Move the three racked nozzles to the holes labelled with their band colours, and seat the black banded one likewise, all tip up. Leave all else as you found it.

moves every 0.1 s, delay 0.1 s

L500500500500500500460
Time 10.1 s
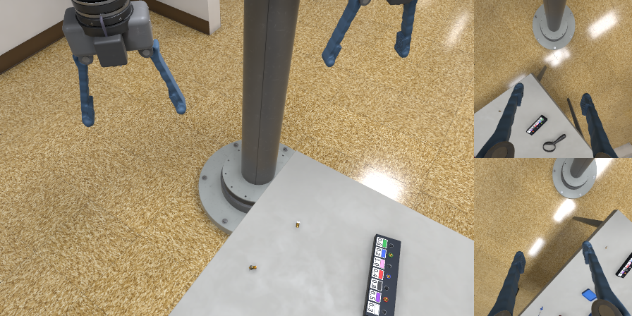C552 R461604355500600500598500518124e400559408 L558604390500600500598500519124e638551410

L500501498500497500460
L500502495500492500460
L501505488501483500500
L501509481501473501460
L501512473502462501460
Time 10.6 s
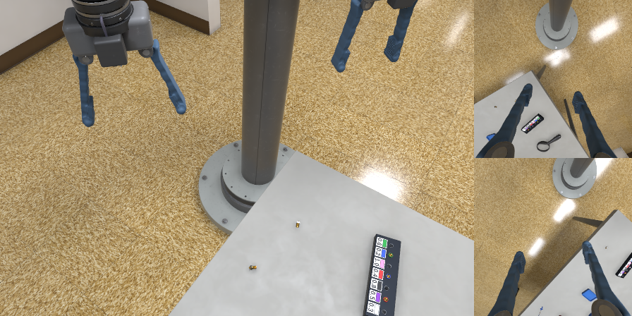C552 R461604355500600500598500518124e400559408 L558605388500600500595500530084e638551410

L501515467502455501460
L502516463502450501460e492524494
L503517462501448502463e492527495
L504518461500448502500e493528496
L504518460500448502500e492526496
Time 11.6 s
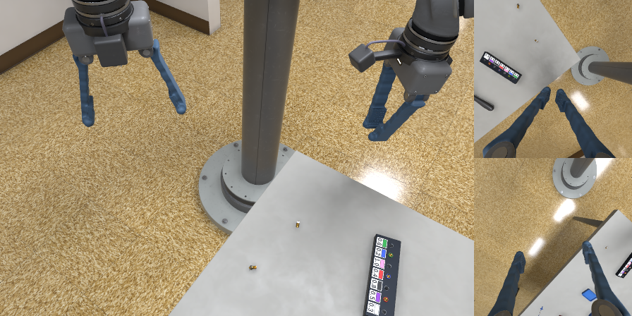C552 R461604355500600500598500518124e400559408 L560619356492600499481499598012e631570406

L508522458498447502500e488515496
L509522458497447502500e488508495
L510523457497447501500e487502494
L510524457496448501500e484502492
L511526457496448500500e481502491
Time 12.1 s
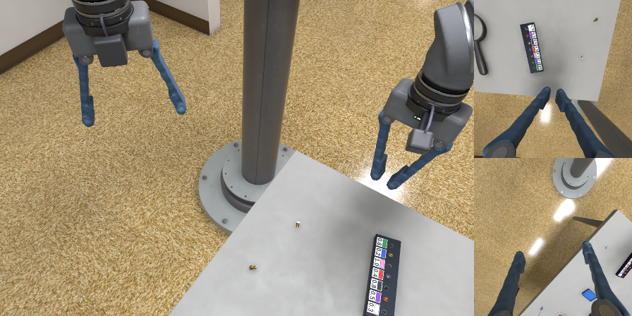C552 R461604355500600500598500518124e400559408 L563629338493599492418499557012e625576404

L511529456496449500500e476502489
L511533456496450500500e471502488
L510534460496459500500e469503488
L508533467497471499500
L506527476498483499500
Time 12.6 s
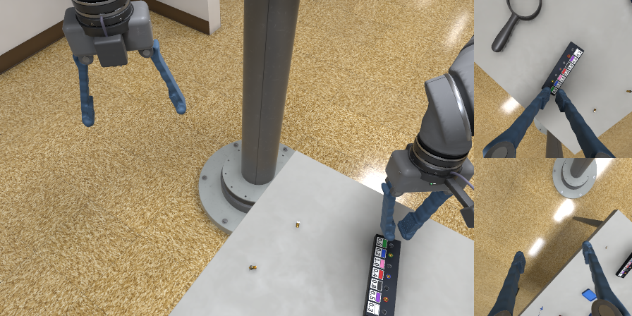C552 R461604355500600500598500518124e400559408 L567642321501599486400500490012e614577400

L503520486
L501513492
L500508497498500500500
hold
hold
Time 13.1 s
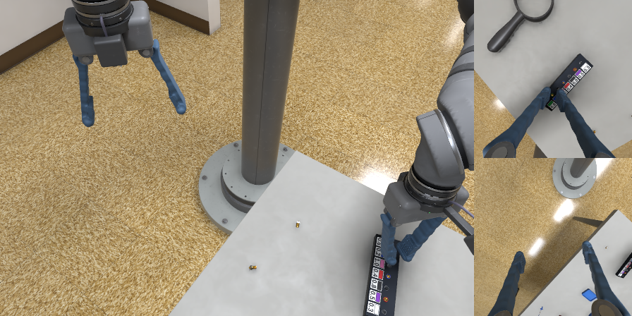C552 R461604355500600500598500518124e400559408 L568649316503599485402500480012e606580398

hold
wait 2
L500504499
L500508498
L500510498
L500509499
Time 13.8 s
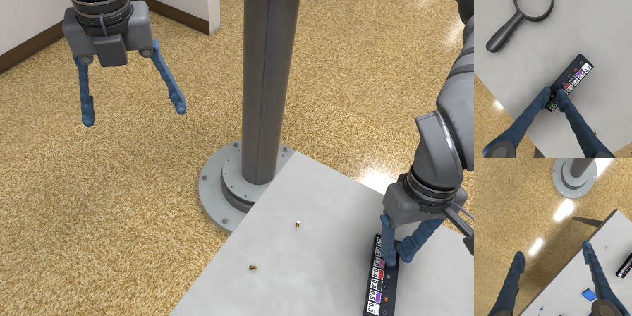C552 R461604355500600500598500518124e400559408 L568650316503599484402500480012e607581399

L500509500
L500510500
L500508500
L500508500501500500494
hold
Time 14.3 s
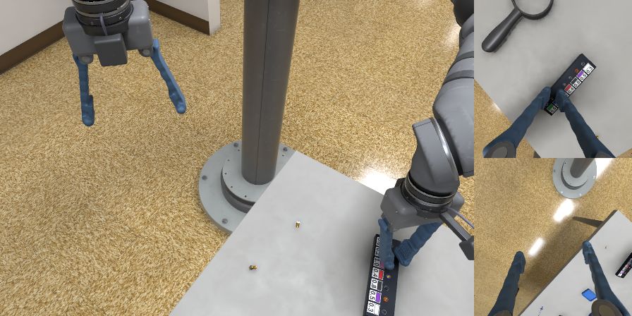C552 R461604355500600500598500518124e400559408 L568653315503599484402500480012e606582399

hold
hold
hold
hold
hold
